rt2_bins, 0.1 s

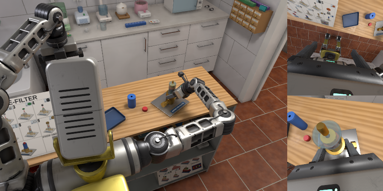R 472 -510 78, 59 33 -74, 48 -88 0, 59. L 340 13 464, 0 0 -100, 0 -100 0, 110. Base. Camera -331 -29 931, 68 -26 -68, -35 -94 1

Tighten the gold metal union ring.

0 127 129 128 128 128 106 134 128 128 128 128 128 128 0 128 128 128
